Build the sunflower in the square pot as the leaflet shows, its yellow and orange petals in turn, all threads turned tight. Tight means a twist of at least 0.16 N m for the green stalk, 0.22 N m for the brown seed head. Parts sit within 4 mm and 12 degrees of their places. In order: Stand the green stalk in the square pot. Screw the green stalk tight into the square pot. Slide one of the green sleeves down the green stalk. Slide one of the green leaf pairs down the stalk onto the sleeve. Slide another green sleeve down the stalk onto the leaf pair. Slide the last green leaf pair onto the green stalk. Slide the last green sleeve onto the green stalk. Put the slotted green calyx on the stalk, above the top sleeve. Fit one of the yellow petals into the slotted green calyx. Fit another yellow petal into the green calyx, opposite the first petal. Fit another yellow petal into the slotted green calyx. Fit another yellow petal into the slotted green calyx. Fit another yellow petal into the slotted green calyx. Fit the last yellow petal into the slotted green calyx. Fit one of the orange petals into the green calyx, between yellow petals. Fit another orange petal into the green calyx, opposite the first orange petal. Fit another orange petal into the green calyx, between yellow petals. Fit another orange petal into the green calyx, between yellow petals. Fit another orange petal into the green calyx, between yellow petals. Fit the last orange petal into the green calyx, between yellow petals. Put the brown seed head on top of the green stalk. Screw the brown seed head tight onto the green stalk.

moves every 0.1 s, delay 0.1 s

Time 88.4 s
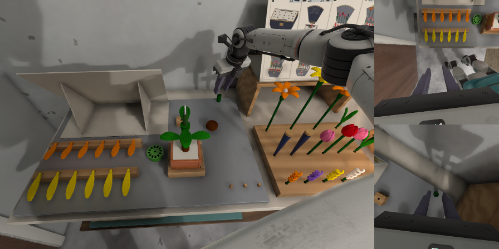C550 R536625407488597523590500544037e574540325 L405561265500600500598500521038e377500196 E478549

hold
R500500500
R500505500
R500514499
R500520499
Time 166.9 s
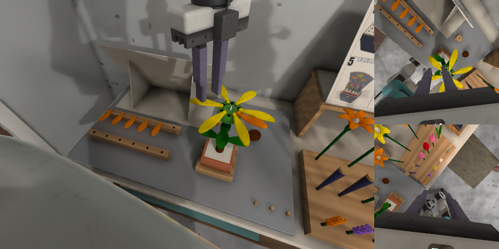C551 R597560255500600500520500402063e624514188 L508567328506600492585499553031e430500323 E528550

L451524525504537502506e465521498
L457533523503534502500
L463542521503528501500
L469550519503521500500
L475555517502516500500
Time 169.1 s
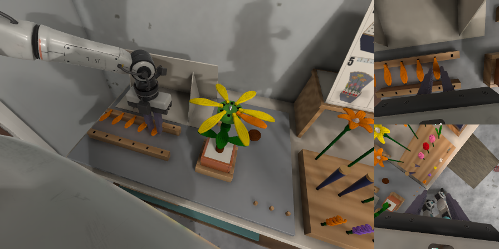C551 R597560255500600500520500402063e624514188 L470630351500600500595500470022e408530324 E528550

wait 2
L500490500
L502477499500503500500
L508463497500513500500
L514453494499525501500e505480500
L520446492498536501500
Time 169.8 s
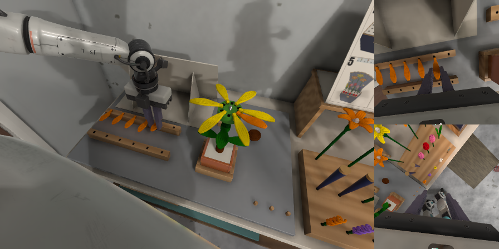C551 R597560255500600500520500402063e624514188 L472621350500600500592500462021e407527323 E528550

L524443489497543502500
L526442489498547503500
L527442490498548503500
L528442491498548502500e528474503
L530443492499548502500e530473501
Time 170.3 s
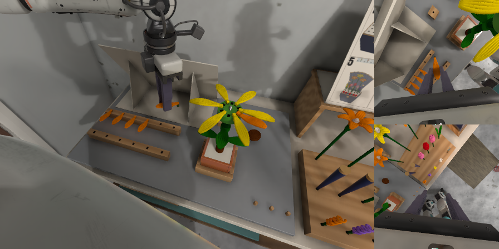C551 R597560255500600500520500402063e624514188 L484590345495600499537501407021e416515325 E528550

L535448490500548503500e535475501
L540455488501548503500
L544466486501546502500
L543477485501541501500
L533494488501529501500
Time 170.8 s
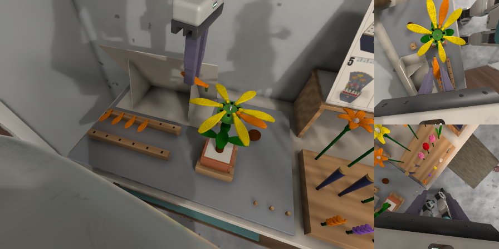C551 R597560255500600500520500402063e624513188 L504563339492600505450500413021e436503326 E528550

L520507492501518501500
L509514497500509500500
L503515499
L500509500
L500503500
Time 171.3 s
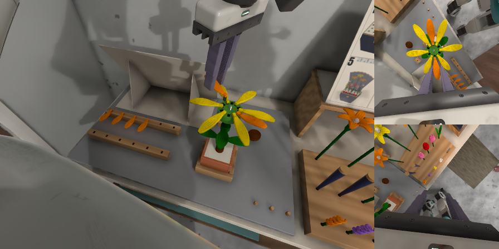C551 R597560255500600500520500402063e624513188 L515566335493599508425500433021e445504327 E528550

hold
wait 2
L500501500
L500503501500499500500
L500505501
L500506500
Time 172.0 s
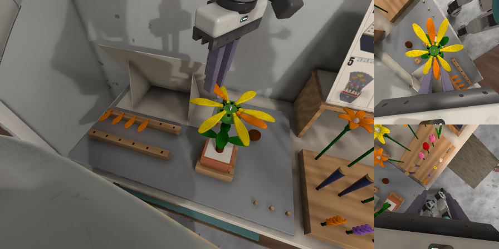C551 R597560255500600500520500402063e624514188 L515567335493599508426500433021e445504327 E528550

L500507500e499499500
L500508500
L500506500
L500505500
hold
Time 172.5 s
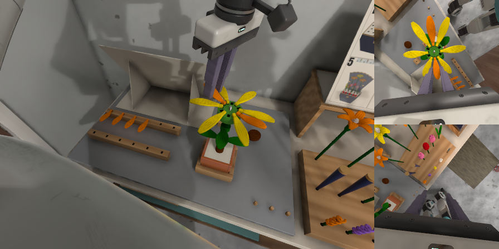C551 R597561255500600500520500402063e624514188 L515571335493599508426500433021e445505327 E528550

L500501500
hold
hold
L500500500500500500510
hold
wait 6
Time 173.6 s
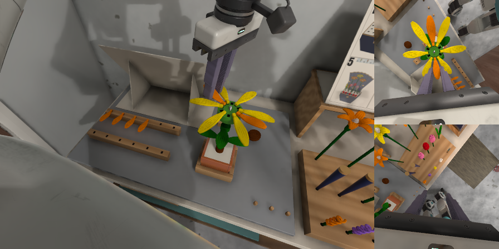C551 R597561255500600500520500402063e624514188 L515572335493599508426500433032e445506328 E528550

L500494500
L498483500500499500500
L491480500500493499500
L480486501499483499500
L468499502499473499500
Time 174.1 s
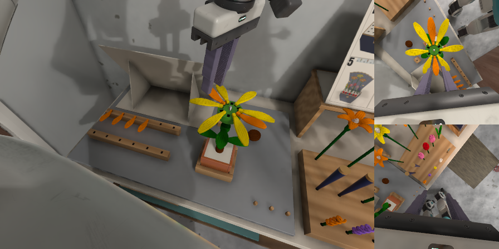C551 R597561255500600500520500402063e624514188 L513566335493599508429501429031e443503327 E528550

L458513505499464499500
L455526508499458498503e457511497
L457535512499455498500e458516496
L460541515499455498505e461520495
L462545516500455498500
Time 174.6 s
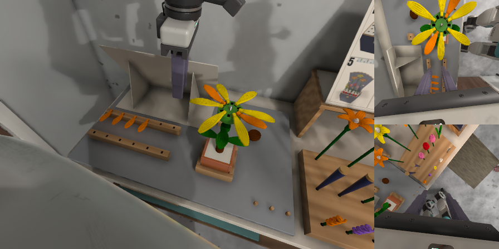C551 R597560255500600500520500402063e624514188 L492575339493600501490501401033e423508325 E528550

L463547517501456498500
L464547517501458498500
L465547517501459498500
L464547517501460499500
L465547517502463499500e480516490
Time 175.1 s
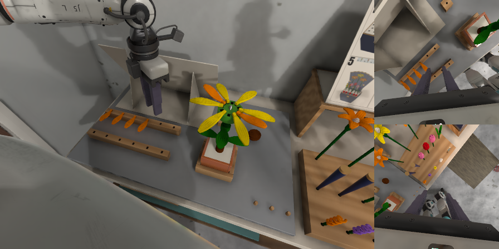C551 R597560255500600500520500402063e624513188 L472600348498600498566500425036e404521321 E528550

L469548516502467499500
L476544512502475500500
L486537506501486500500
L495527503501495500500e501514502
L499518501501499500500
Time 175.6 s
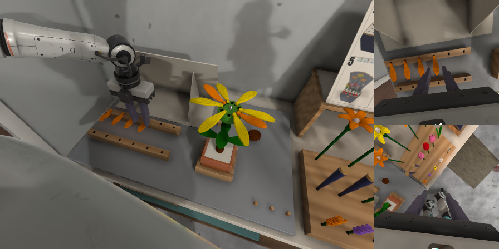C551 R597560255500600500520500402063e624514188 L457624355500600499595500469036e398529318 E528550

L500511500
hold
hold
hold
L500500500500500500464
hold
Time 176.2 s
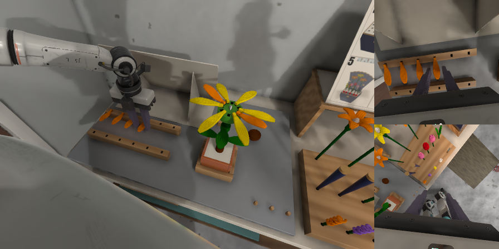C551 R597560255500600500520500402063e624513188 L457630355500600500595500469036e399532319 E528550

hold
hold
hold
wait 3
L500490500
L501480499
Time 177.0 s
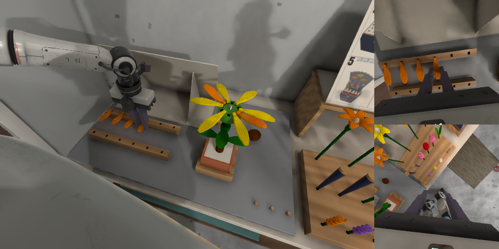C551 R597560255500600500520500402063e624513188 L457630355500600500595500470021e399532319 E528550

L509469494
L518461488
L526456483
L532454480
L534454478e518479509
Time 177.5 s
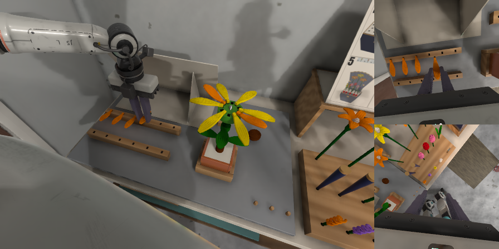C551 R597560255500600500520500402063e624513188 L463614352500600501595500470021e398528318 E528550

L535454477e523476510
L533453477498500500500e524477509
L531452478e524477507
L529451480498500500500e524476505
L527452480497501501500e526475504
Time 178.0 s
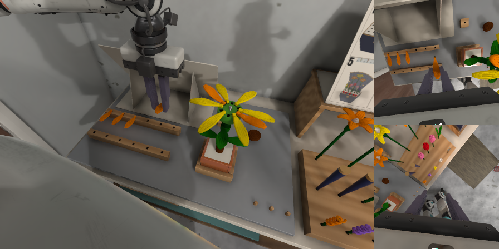C551 R597560255500600500520500402063e624514188 L482586338500600499595500470021e409516322 E528550

L531457476497501501500e531475503
L537464472497501501500e537476503
L542472468497501501500e542478503
L545478465497501501500e545480501
L544486466497501500500e545485499
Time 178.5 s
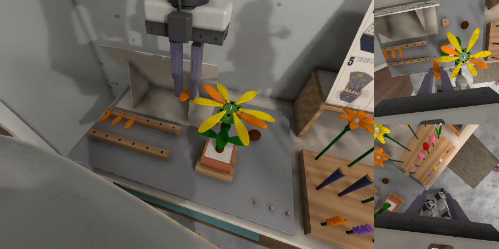C551 R597560255500600500520500402063e624513188 L501565324498600495595501468021e428502324 E528550

L540493469497501500500e540490498
L529502478497500500500e529496499
L518511487
L508515494
L502514499
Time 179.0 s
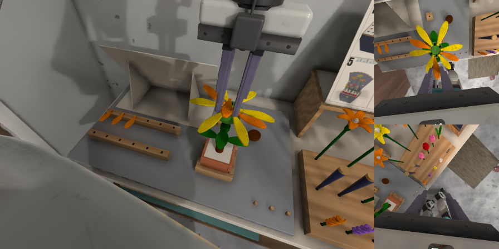C551 R597561255500600500520500402063e624514188 L519563310496599490594501467021e447498324 E528550

L500508500
hold
hold
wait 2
L499502500
L499503500500501500500
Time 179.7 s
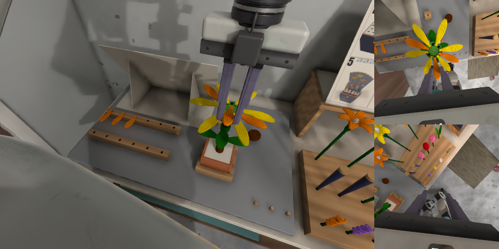C551 R597561255500600500520500402063e624514188 L520566310497599490594500467021e447499325 E528550

L499505500
L500506500
L500507500
L500507500
L500507500
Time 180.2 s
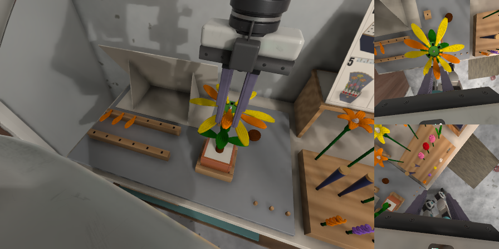C551 R597561255500600500520500402063e624514188 L520569310496599490594500466021e447501325 E528550

L500505500
hold
L500501500
hold
hold
L500500500500500500510
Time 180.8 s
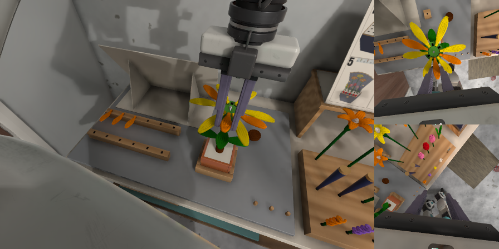C551 R597561255500600500520500402063e624514188 L520572310496599490594500466021e447502326 E528550

hold
hold
hold
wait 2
L500498500
L499489501
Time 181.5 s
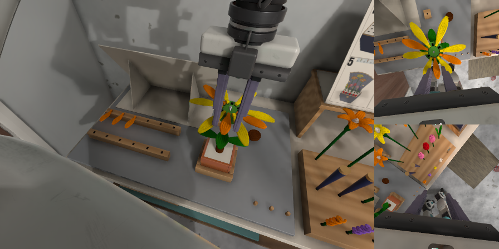C551 R597561255500600500520500402063e624514188 L520572310496599490594500466031e447502326 E528550

L496481503
L485485509501500500500
L474496515501499499500
L461510523502499499500
L453520527502499500503
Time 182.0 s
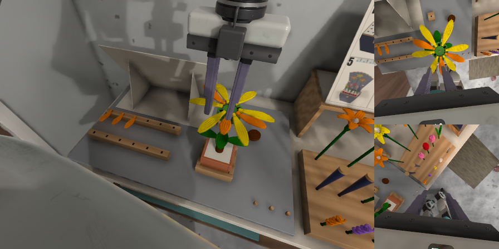C550 R597561255500600500520500402063e624514188 L513566314497600491594500467031e440501325 E528550

L450528527502499500500e450520498
L451533526501500500505e451522494
L452535525501500500500
L454537525
L455538527502500500500
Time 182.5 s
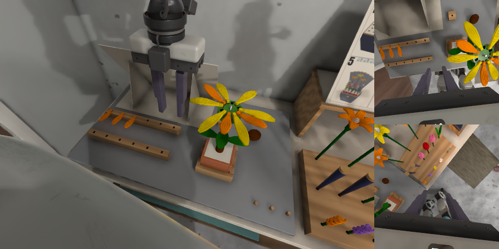C551 R597560255500600500520500402063e624514188 L487581328499600494595499468036e413512323 E528550

L456538529
L458538530502499500500
L458538532502499500500e477517486
L459537533503499500500
L460537533
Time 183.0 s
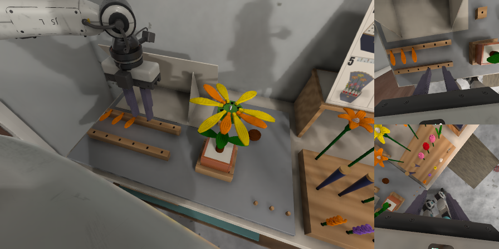C551 R597560255500600500520500402063e624514188 L463602344500600496595499469036e396525316 E528550

L463539531502499500500
L468539528
L479535519502500500500
L489530510502500500500
L497522504
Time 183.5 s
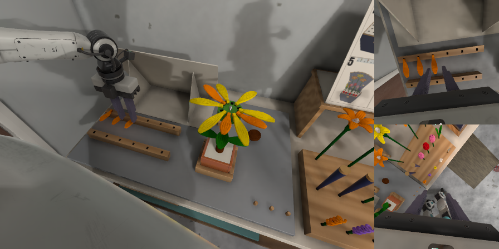C551 R597560255500600500520500402063e624514188 L445623358500600499595500470036e391532312 E528550

L500514501
L501507501
hold
hold
hold
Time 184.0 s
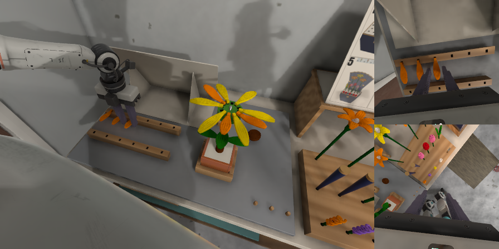C551 R597560255500600500520500402063e624514188 L444630360500600500595500470036e392534314 E528550

L500499500500500500464
hold
hold
hold
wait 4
L500491500
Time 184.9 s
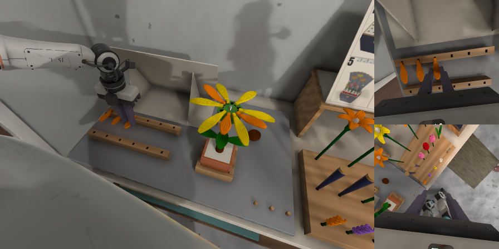C551 R597560255500600500520500402063e624514188 L444630360500600500595500470021e392534314 E528550

L501479500500502500500
L505466503500513500500e499490498
L510457505499526500500
L515455505499537501500
L520456504498543502500
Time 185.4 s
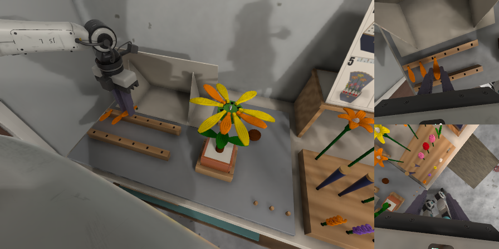C551 R597560255500600500520500402063e624513188 L447613361500600500584500445021e391530313 E528550

L528457499498546502500
L535456495499547501500e521480513
L538457491499547501500
L541456488499547502500
L544458486500547502500
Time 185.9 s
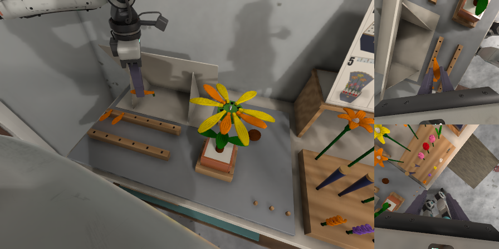C551 R597560255500600500520500402063e624513188 L462592360497600500520500402021e401521319 E528550

L545458485500546501500
L546460485500546501500e534477509
L548462485501546501500e537476507
L550467484501547501500
L552471483501547501500
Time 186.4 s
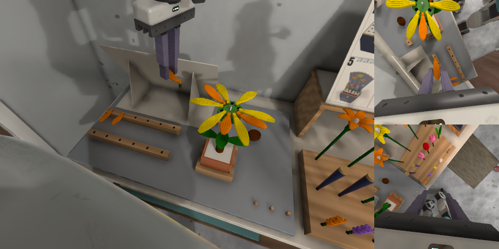C551 R597560255500600500520500402063e624513188 L490568351495600505430500428021e420510325 E528550

L554478483501547501500
L556485482501546500500
L556493482501544500500e542494500
L554500483502542499500
L541509487501532499500
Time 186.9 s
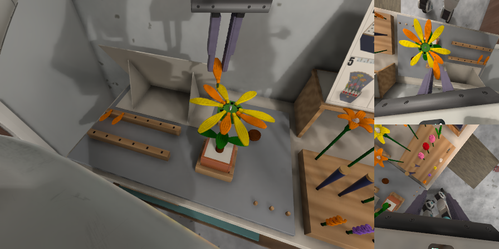C551 R597560255500600500520500402063e624513188 L520559341500600509400499506021e444504327 E528550

L526515492501520499500
L512517497500509499500
L503515499
L500509500
hold
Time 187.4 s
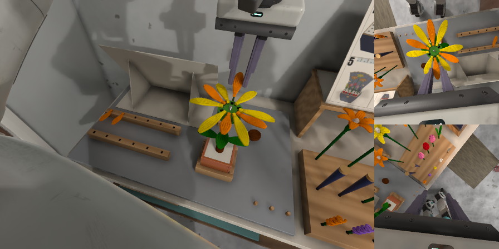C551 R597560255500600500520500402063e624514188 L530566338503599510405500532021e453507328 E528550

hold
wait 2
L500501500500501500500
L500503500
L500505500
L500506500
